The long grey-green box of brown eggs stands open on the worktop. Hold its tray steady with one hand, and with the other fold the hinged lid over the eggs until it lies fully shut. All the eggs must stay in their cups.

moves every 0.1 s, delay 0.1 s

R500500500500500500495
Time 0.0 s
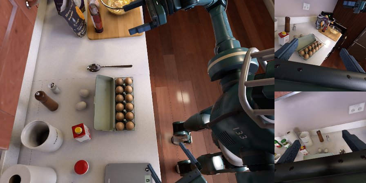C565 R491628380405524482483505598110e590654433 L521659269452517586585486551110e574710185

R497502499500500502500 L500501501
R493506498499499505487 L499504502499499500497
R486512498498499509500 L498507504498499499500
R481516498498498512487 L497510505498499499494
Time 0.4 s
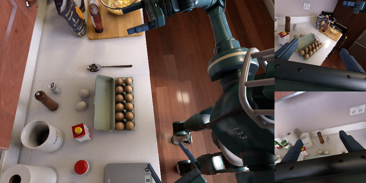C565 R488630379403517481482505598095e588660433 L520660269451518585585486552107e574710185

R477520497498497515500 L497512507497499499500
R476522497497497518484 L496514508497498499496
R477525497497496520500 L495517509496497498500
R479526498497495520482 L495520510495497498495
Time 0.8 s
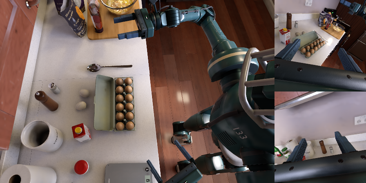C565 R479638378403497477477504597071e584674433 L519665272449522583583487554100e574710185

R480527500498494519500 L495521511495497498500
R481528501499493518478 L494522512495497498496
R481531502501490516500 L493523512494497497500
R481535503504487513479 L493524512494497497496
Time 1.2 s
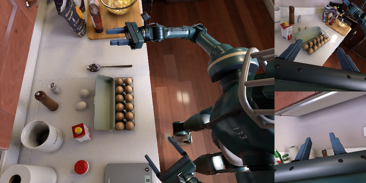C565 R469651378411469466465497594040e581699425 L516675277446531579580489559091e572712188

R482535504507485507500 L494524512494497498500
R485532504510485500485 L495524512494497498495
R488528504512487495500 L495524512494497498500
R490527504513489491490 L495524512495496497496
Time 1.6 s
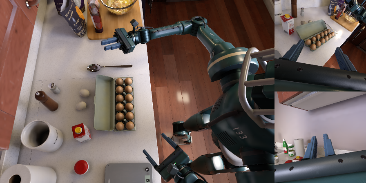C565 R463665380422472445447484583016e578684430 L513685283444539573577492563082e569714192

R491528503514491488500 L494524512495496497500
R492527503514492486493 L494524512494497498495
R493525503513493485500 L494523513494497498500
R494524503513494485500 L494523512494497498496
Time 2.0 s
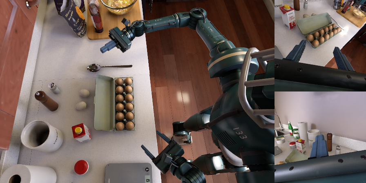C565 R459675382426498433434480573000e574676430 L511696288442547567573495568073e566718198

R494524503513494485500 L494523512494497497500
R494524504513494485500 L494524512495497497495
R495523504513495484500 L494523512495497498500
R496522504513496484500 L493523512495497498500
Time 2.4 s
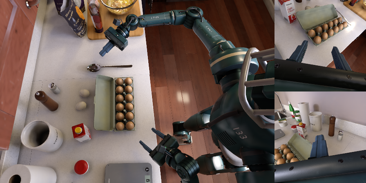C565 R457685384435526429425483563000e567674428 L508706293441554560570498571064e564722204

R497521504512496485500 L492522512496497498500
R496521504512495485500 L491521512497498499500
R496521505512495485500 L491519511
R497520505512495485500 L491517509
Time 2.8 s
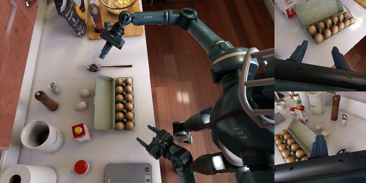C565 R455694386448551432418490556000e558672424 L504714298440557556568500573064e563724210

R496522504512495485500 L491515508
R492526503511496486500 L492512508
R487531501508497489500 L493510506
R482533498 L495508505
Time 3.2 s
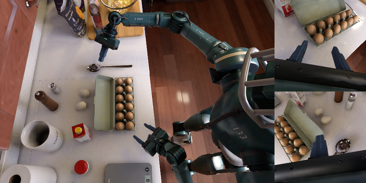C565 R453703387462569438414499551000e550671419 L501719301440557556568500573064e564726212

R482528497 L496506504
R487521498 L498504503
R493511499 L499502501
R497504500
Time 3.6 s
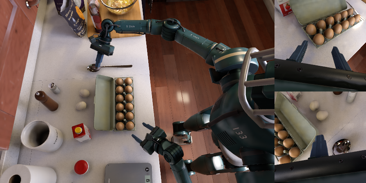C565 R446714386465571438413500550000e540674411 L500722302440557556568500573064e564726213

hold
R500500500
hold
R500502499 L498504501
R499507499 L496511503
R497512498 L493520506
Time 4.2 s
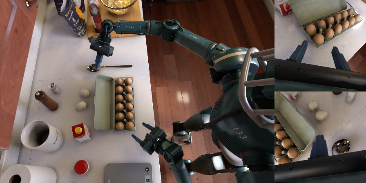C565 R446715386464570439413500550000e540675410 L499723303440557556568500573064e564727213

R496516497 L491527507500500500497
R496520496 L490529508
R495523496 L489527508500500500497
R495523496 L490521509
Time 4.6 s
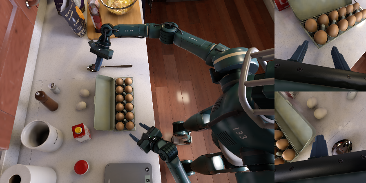C565 R444722385465571439413500550000e537679406 L495733305440557556568500573060e566729216

R495523496 L491514508500500500497
R496520496 L492507507
R497517495500501500500 L493503507500500500497
R498512494 L495502505
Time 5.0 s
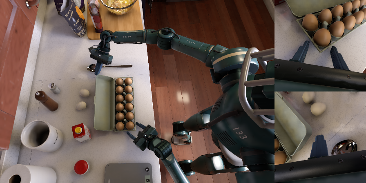C565 R442731383465570438413500550000e535682402 L491739309440557556568500573054e565730219

R499509494 L498500502500500500497
R500505493 L499500500
R500504492 L500499500500500500497
R500503493
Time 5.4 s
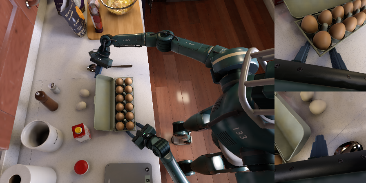C565 R442734380464570439414500551000e535684401 L490739310440557556568500573049e565730220

R501503494 L500500501500501500497
R501502496
hold
L500500500500500500500
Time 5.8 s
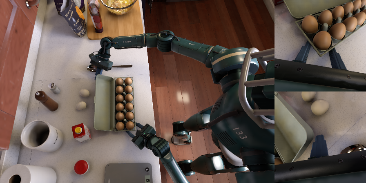C565 R442735378464570439414500551000e535684402 L490739310440557556568500573048e564730220

hold
hold
R501496500
R502489499500499500500
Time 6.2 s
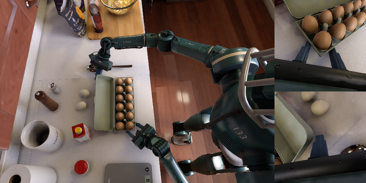C565 R442735378464570439414500551000e535684402 L490739310440557556568500573048e564730220

R504482499
R506477499500498500500
R509474499
R514472499500498500500
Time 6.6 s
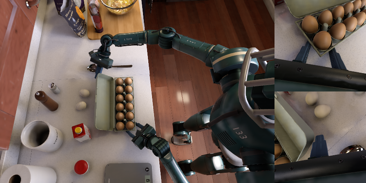C565 R444728378465571438413500549000e538680407 L490739310440557556568500573048e565730220

R519473499500497500500
R523475500500497500500
R526478500500498500500
R528481501500498499500e524488521
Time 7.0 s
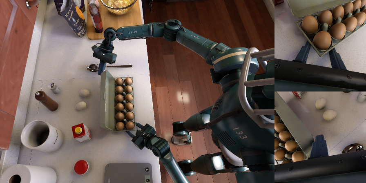C565 R452717378467571437411500546000e547676416 L490739310440557556568500573048e565730220

R530486501502498499500
R532491501504499498500
R533496498505499497500
R532500493505499497500
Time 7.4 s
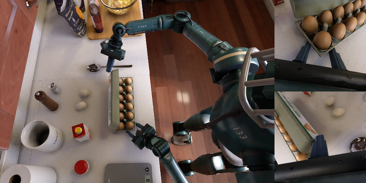C565 R464712378469573439411499545000e555672422 L490739310440557556568500573048e565730220

R530505489505500497500
R527510488504500497500
R523514490
R520516492
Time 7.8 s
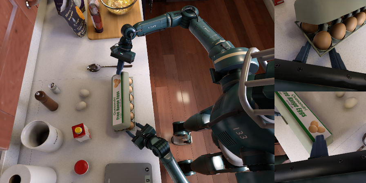C565 R476713374472578444411500545000e563671427 L490739310440557556568500573048e565730220

R516515495
R512514497
R508513500
R506511500
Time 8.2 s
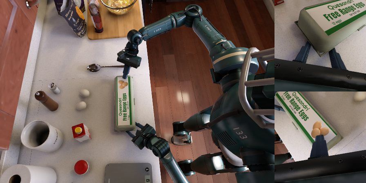C565 R484720371473579444410500544000e568671429 L490739310440557556568500573048e565730220

R504508500
hold
hold
R501498500 L500500500500500500516
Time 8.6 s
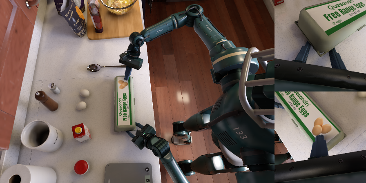C565 R485722371472578444410500544000e569671429 L490739310440557556568500573048e565730220

R501493500501500499510
R501486500501500500509
R502481500500500500540 L501499500500500500522
R508478499500500500540 L505499496
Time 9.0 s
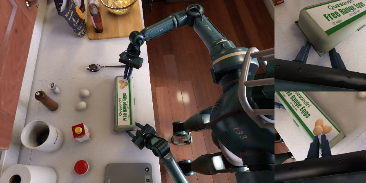C565 R485718371472579445410500544008e570670430 L490739310440557556568500573053e565730220

R513475498500500500540 L510497491500500500523
R518474497500500500540 L515493486499500499500
R520474496500500500540 L517487483498500498515
R519476497500500500540 L518477483497500497500
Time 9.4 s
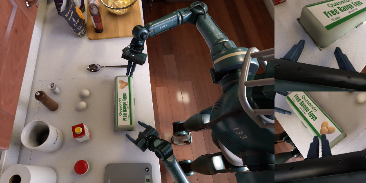C565 R491708370472579445411500545009e575667431 L495737305441558556568500573084e567729215

R517479497500500500540 L518468484496500496512
R514483498500500500540 L517462484495500495500
R511487498500500499540 L516462484495500494509
R507491498500499499540 L514467486495500495500
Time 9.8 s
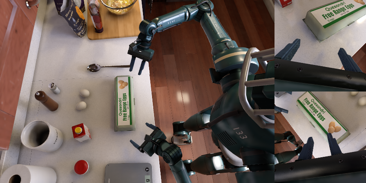C565 R498700369472579445411499545046e580665433 L503724298444565552568500573105e562724211

R504494499499499500540 L511474489496500496500
R503497500499500500540 L508481492498500497500
R501499500500500500540 L505488495498500498500
R500500499500500500533 L502494498499500499500
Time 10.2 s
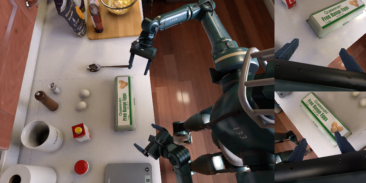C565 R500698369473579445410500544077e581665433 L507714294447570549568500573108e557721211

hold
L500500500
hold
hold
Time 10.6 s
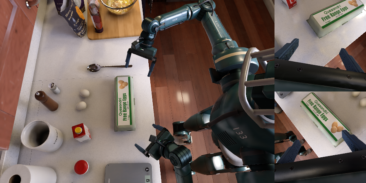C565 R500698368473579445410500544110e581665433 L507713294448571548568500573108e556720211

hold
hold
hold
hold
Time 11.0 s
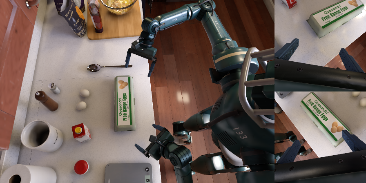C565 R500698368473579445410500544110e581665433 L507713294448571548568500573108e556720211

hold
hold
hold
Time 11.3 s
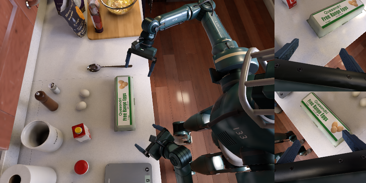C565 R500698368473579445410500544110e581665433 L507713294448571548568500573108e556720211

hold
hold
hold
hold
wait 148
done
